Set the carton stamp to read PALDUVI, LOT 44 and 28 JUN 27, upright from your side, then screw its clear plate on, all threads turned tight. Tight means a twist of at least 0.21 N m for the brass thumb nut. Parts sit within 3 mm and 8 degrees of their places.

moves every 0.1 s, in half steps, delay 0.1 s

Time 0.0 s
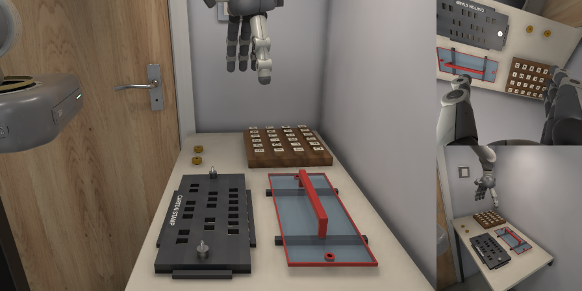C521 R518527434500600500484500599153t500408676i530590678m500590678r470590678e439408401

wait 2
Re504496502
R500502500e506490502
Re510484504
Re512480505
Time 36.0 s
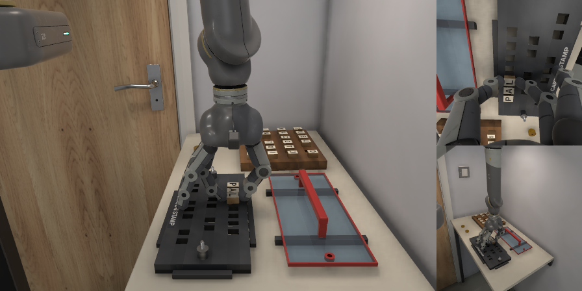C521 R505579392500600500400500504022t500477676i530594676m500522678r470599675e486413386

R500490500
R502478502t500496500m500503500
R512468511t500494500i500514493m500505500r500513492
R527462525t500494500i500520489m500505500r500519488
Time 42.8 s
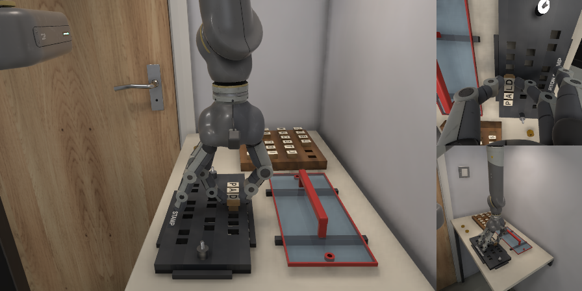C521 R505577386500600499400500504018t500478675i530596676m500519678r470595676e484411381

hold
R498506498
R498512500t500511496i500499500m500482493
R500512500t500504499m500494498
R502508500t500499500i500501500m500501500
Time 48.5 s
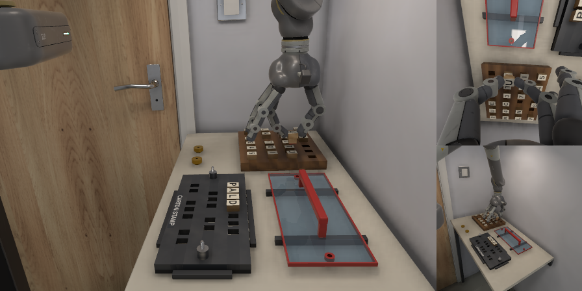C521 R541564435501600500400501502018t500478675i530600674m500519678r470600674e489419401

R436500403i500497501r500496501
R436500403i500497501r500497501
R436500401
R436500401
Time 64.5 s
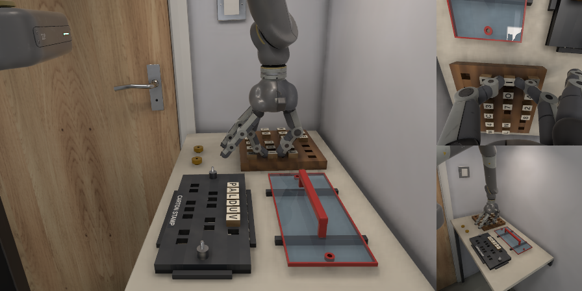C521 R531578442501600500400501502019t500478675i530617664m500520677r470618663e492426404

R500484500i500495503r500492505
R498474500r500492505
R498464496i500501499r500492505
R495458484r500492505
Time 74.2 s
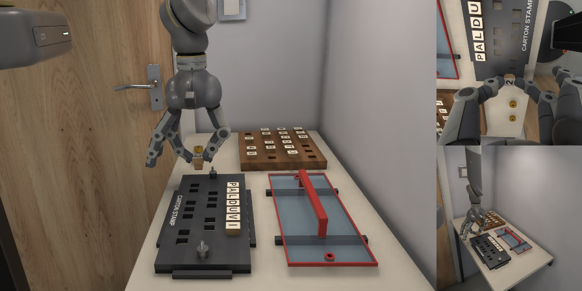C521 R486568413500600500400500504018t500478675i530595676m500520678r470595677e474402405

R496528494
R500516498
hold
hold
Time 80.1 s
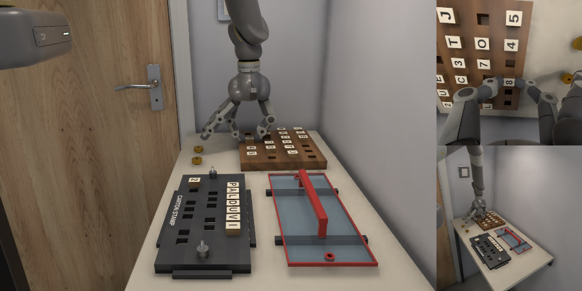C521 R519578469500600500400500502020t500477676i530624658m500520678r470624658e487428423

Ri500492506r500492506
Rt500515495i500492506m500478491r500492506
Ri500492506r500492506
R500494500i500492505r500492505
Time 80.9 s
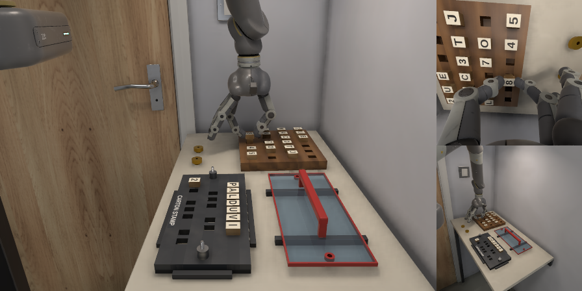C521 R519574469500600500400500502018t500478675i530604672m500519678r470604672e486425423

R481460467
R469466439
R458472418
R448482402500502500500i500498500r500501499
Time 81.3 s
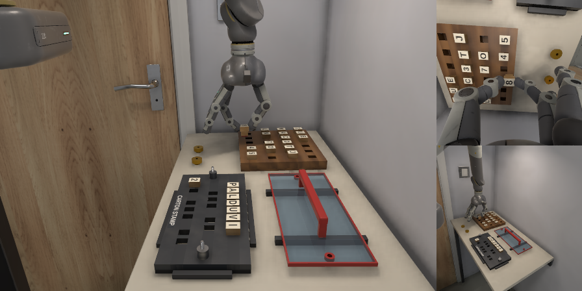C521 R514566459501600500400501502018t500478675i530599675m500519678r470598676e482415418

R443490393
R441496391i500498501r500500499
R441500391i500498501r500498500
R441504389500502502500r500497501
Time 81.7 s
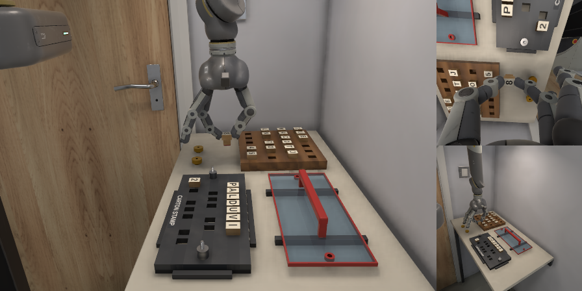C521 R500564433501600500400501503018t500478675i530597676m500519678r470597675e475403406

R443506391
R447514399
R452522412498500502500
R463528436
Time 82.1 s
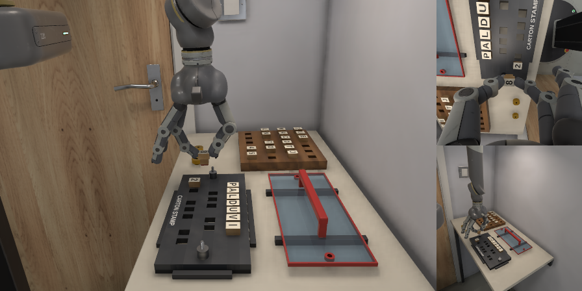C521 R489566412501600501400501504018t500478675i530595676m500519678r470595676e474400401

R478530457
R489530479
R496526494
R500516500
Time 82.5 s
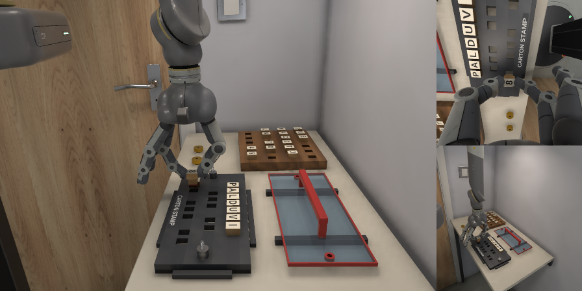C521 R484573404500600500400500504018t500478675i530595676m500519678r470595676e477404405

hold
hold
hold
hold
hold
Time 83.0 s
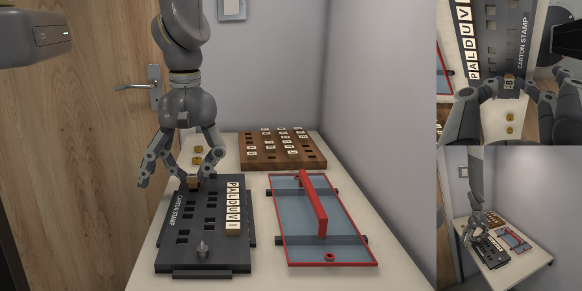C521 R484574404500600500400500504018t500478675i530595676m500519678r470595676e478406408

R500500502
hold
hold
hold
R500502498
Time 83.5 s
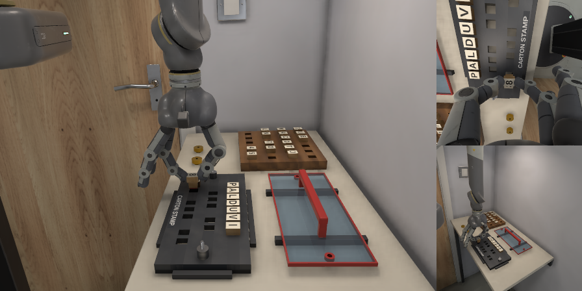C521 R484574405500600500400500504018t500478675i530595676m500519678r470595676e478406408

R500506498
R500508500
R500508500
R500508500
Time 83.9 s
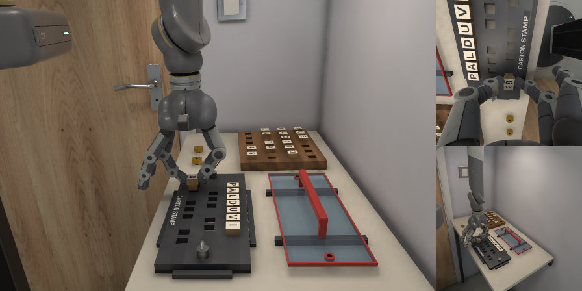C521 R484575405500600500400500504018t500478675i530595676m500519678r470595676e479407409

R500508500
R500506500
hold
hold
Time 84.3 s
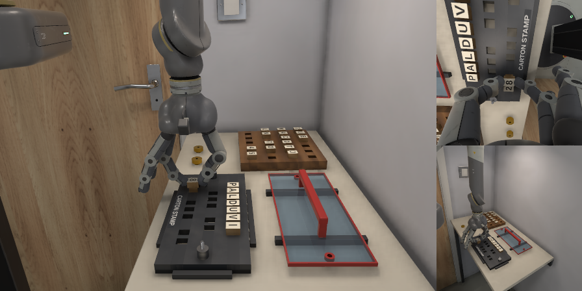C521 R484577405500600500400500504018t500478675i530595676m500519678r470595676e480409410

hold
R500506500
R500512500t500511496m500483494r500499500
R500512500t500504499m500494498r500499500
R500508500t500499500m500501500r500501500
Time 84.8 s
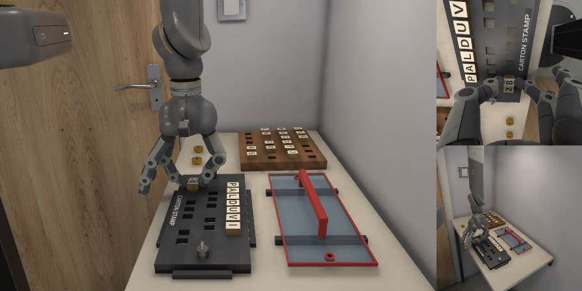C521 R484578405500600500400500504018t500478675i530595676m500520678r470595676e480411411

Rt500498500m500502500r500501500
Rt500496500m500503500
R500490500t500497500
R502478500t500497500m500502500
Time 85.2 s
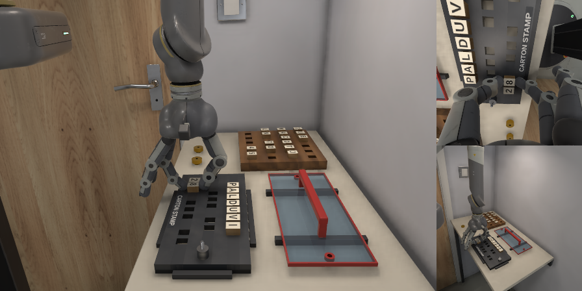C521 R484579405500600500400500504025t500475676i530595676m500523678r470596676e480411412

R514468507t500495500i500514492m500505500r500514492
R529462517t500495500i500517491m500505500r500519489
R555462533i500517490r500522486
R576466548i500516489r500516488e501488436
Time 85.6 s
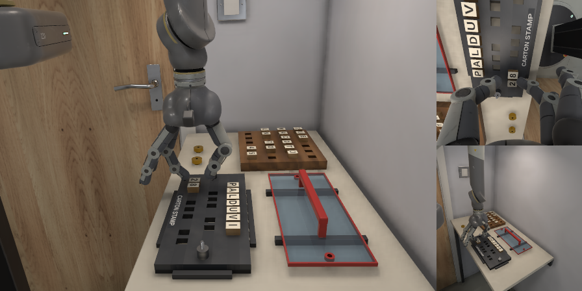C521 R488573407500600500400500504033t500471676i530605671m500527678r470606670e478405405

R592474556i500513490m500501500r500511492e510504454
R597482561i500510492r500507495
R601490563
R601496563t500504500i500503497m500496500r500501499
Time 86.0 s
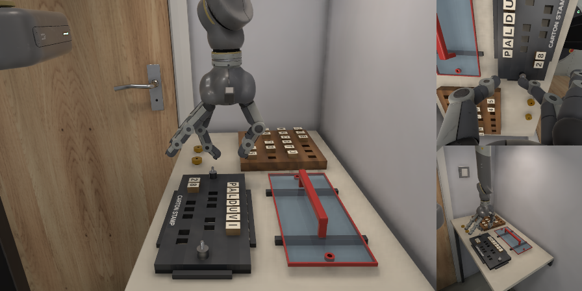C521 R507567418500600499400500504036t500469676i530622659m500529678r470624658e480406394

R601500563502498498500t500504499i500500499m500494498r500500499
R599502561t500503500i500501499m500497500r500501499
R592508556t500504499i500500501m500494498r500499501
R582516550t500509497i500497503m500487496r500495505
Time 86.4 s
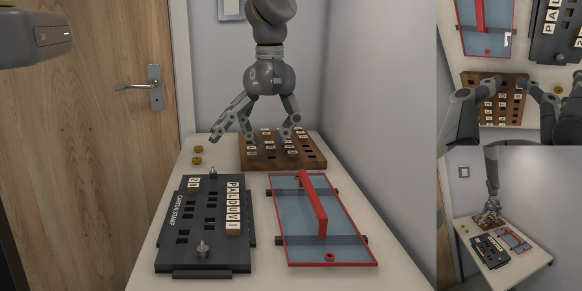C521 R529566432500600500400500503029t500472675i530623657m500524677r470624657e488416395

R560522537500498498500t500502500i500499501m500497500r500499501
R539524524t500498501i500501499m500505502r500501499
R518520511500500498500
R504516502r500504497
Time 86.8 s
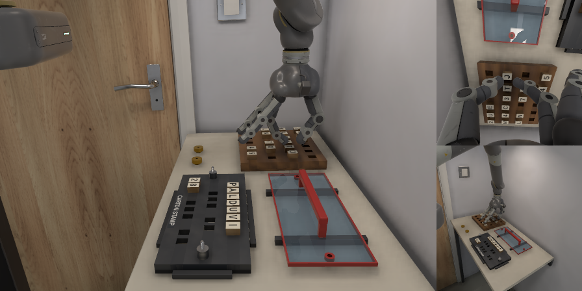C521 R543571441499600500400499502021t500476675i530620661m500520677r470622660e494427399

R500508500
R500502500r500502498
Rr500501499
hold
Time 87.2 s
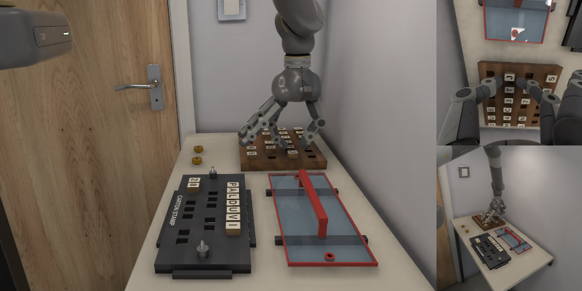C521 R544573441500600500400500502029t500473676i530623659m500525678r470625657e494429400

R500502500
R500510500
R498518502
R498520502500500498500
R500518500
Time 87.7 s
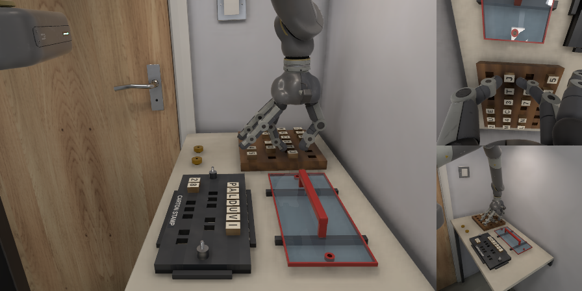C521 R544575441500600500400500502029t500473676i530623659m500525678r470625657e495431400

R500514498
R500508498t500504500m500496500
R500504500m500495500
Rt500505500
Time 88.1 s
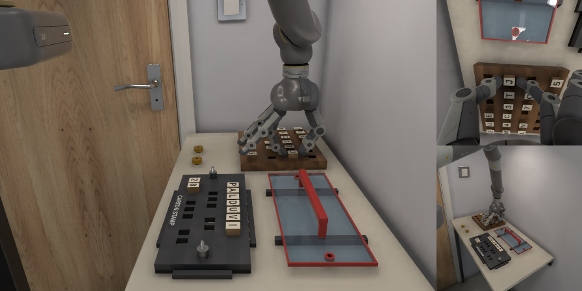C521 R544578441501600500400501502028t500474676i530623659m500524678r470625657e496433401

Rt500504500m500495500
Rt500502500m500497499
Rt500507497i500499501m500488495r500495504
Rt500512495i500495504m500479491r500493506
